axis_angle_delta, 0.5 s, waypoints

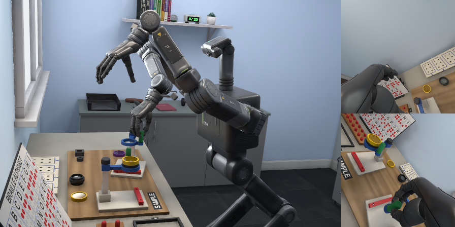R 433 20 189, 1 -1 -100, 95 30 0, 10, tips 15 34 124, 24 60 125, 7 59 125, -10 43 56, -22 42 51. L 596 179 443, 0 0 -100, -100 0 0, 96, tips 15 12 123, 21 -106 124, 4 -106 125, -13 -107 122, -28 -104 102. Base. Camera 973 1408 669, -42 -87 -25, -91 41 7

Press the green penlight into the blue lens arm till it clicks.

right position: -0.5 0.1 0.1; rotation: 0.37 0.93 -0.01 0.2; gripper: 0.0; thumb: 0.2 2.2 -0.9; index: -0.2 -1.1 -0.4; middle: -0.1 -1.3 -0.6; ring: 0.0 0.0 0.0; little: 0.0 0.0 0.0
left position: 0.0 0.0 0.0
base: 0.0 0.0 0.0
